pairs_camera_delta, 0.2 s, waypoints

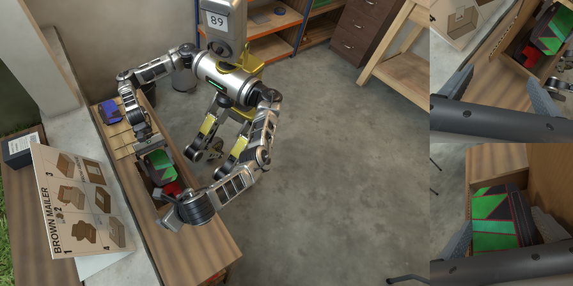R -209 94 944, 38 91 15, -86 41 -31, 91. L -134 201 750, -47 24 85, 56 -67 49, 84. Base. Camera 1681, 2 -58 -81

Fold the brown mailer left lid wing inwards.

R: position x=+14 y=+20 z=-14 rotation rx=-0.3 ry=+0.1 rz=+0.2 grip=-13 | L: position x=+0 y=+0 z=+0 rotation rx=+0.1 ry=+0.0 rz=+0.0 | base forward=+0 left=+0 turn_left=+0.0
